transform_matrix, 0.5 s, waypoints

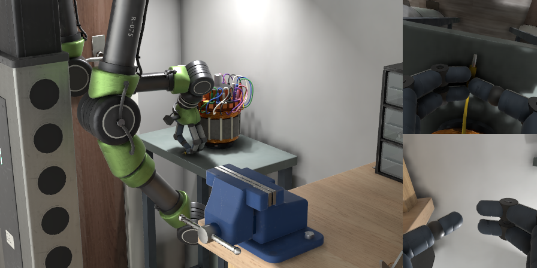R 391 -283 -2, 100 7 0, -7 100 1, 14, tips 0 -16 130, 12 15 131, -12 15 131. L 424 155 2, 2 -12 -99, -8 99 -12, 0, tips 0 7 128, 12 -8 131, -12 -7 131. Base. Camera -619 -1354 672, 55 77 -32, 81 -59 -1
right matrix: -0.002 -0.066 0.998 0.391 0.006 0.998 0.066 -0.283 -1.000 0.006 -0.002 -0.002; gripper: 0.014; thumb: 0.000 -0.016 0.130; index: 0.012 0.015 0.131; middle: -0.012 0.015 0.131
left matrix: -0.996 -0.082 0.023 0.424 -0.084 0.989 -0.119 0.155 -0.013 -0.121 -0.993 0.002; gripper: 0.000; thumb: 0.000 0.007 0.128; index: 0.012 -0.008 0.131; middle: -0.012 -0.007 0.131
base: 0.000 0.000 0.000

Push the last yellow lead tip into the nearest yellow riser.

right matrix: -0.002 -0.066 0.998 0.391 0.005 0.998 0.066 -0.283 -1.000 0.005 -0.002 -0.002
left matrix: -0.996 -0.082 0.022 0.414 -0.084 0.989 -0.119 0.150 -0.012 -0.121 -0.993 0.017; thumb: 0.000 -0.004 0.120; index: 0.012 0.003 0.124; middle: -0.012 0.003 0.124
